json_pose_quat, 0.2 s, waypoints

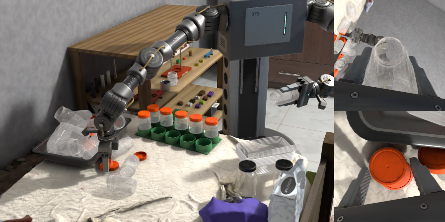R 392 -765 26, -11 -7 -99, -97 22 9, 62. L 491 -90 268, 24 -97 0, 21 6 98, 54. Base. Camera 1811 -758 923, -89 15 -44, 19 98 -5
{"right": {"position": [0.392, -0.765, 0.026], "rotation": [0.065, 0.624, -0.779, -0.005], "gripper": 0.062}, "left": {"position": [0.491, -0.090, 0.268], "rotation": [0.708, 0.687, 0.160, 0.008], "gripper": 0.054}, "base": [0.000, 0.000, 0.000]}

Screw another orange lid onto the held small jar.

{"right": {"gripper": 0.022}, "left": {"position": [0.490, -0.089, 0.268], "rotation": [0.707, 0.688, 0.161, 0.009], "gripper": 0.045}}
